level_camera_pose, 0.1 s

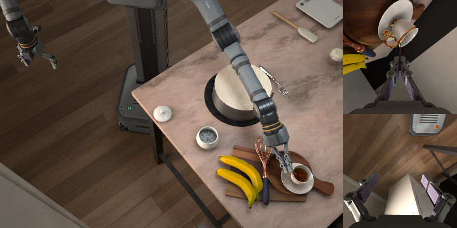R -543 1092 813, 0 100 0, 99 0 -14, 106. L 399 1111 375, 36 48 -80, 79 -61 -1, 1. Camera 1245, -1 88 47, 100 1 0
R364773453500600500599500486106 L600778344536548420579439499001

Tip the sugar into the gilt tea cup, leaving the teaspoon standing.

L600778344536548420579439499000
